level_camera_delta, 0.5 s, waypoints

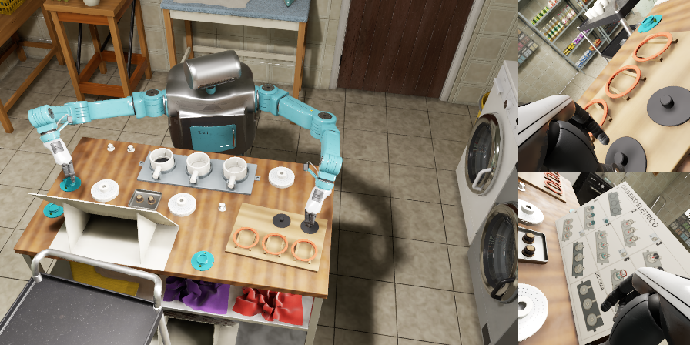R -653 1267 1214, 0 100 0, 52 0 -85, 34, tips 15 13 124, 15 80 125, 7 44 74. L 216 1365 1093, 0 100 0, 40 0 92, 17, tips 15 -24 124, 15 -69 125, 6 -44 75. Base. Camera 1418, 2 72 70, 100 -2 0

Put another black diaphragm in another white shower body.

R500500500500500500499t500500500i500500500m500500500 L501522501500500500499t500500500i500500500m500500500 B500500500
